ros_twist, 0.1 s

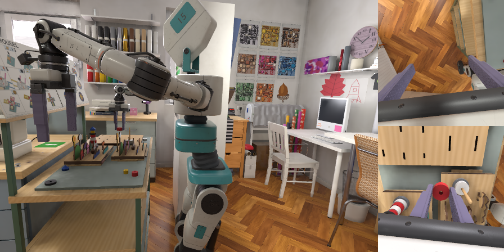R 519 -392 147, 1 0 -100, -100 3 -1, 38. L 456 420 289, 0 0 -100, 0 -100 0, 128. Base. Camera 121 1007 416, -5 -98 -17, -100 4 4

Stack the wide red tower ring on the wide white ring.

right_twist: {linear: {x: -0.170, y: 0.026, z: 0.096}, angular: {x: 0.04, y: -0.01, z: -0.29}}
right_gripper: {position: 0.028}
left_twist: {linear: {x: 0.000, y: 0.000, z: 0.000}, angular: {x: 0.00, y: 0.00, z: 0.00}}
left_gripper: {position: 0.128}
cmd_vel: {linear: {x: 0.000, y: 0.000}, angular: {z: 0.00}}
